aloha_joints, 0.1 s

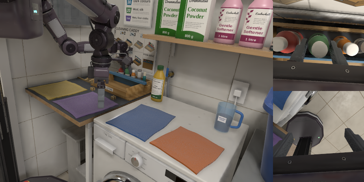R joints 95 56 -111 121 -74 -6 153, 384 -222 1044, 0 0 -100, 0 -100 0, 110. L joints 24 16 18 66 1 -72 17, 598 504 952, 29 24 -93, 64 -77 0, 47. Torso joints 901. Base. Camera 367 -879 1321, 21 91 -35, 98 -19 8
[0.415, 0.273, 0.321, 1.151, 0.013, -1.265, 0.290, 0.43, 1.653, 0.985, -1.934, 2.103, -1.291, -0.108, 2.666, 1.00, 0.901, 0.000, 0.000, 0.000]

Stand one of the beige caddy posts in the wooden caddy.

[0.400, 0.268, 0.325, 1.193, 0.014, -1.291, 0.290, 0.49, 1.653, 0.986, -1.934, 2.104, -1.291, -0.108, 2.666, 1.00, 0.901, 0.000, 0.000, 0.000]
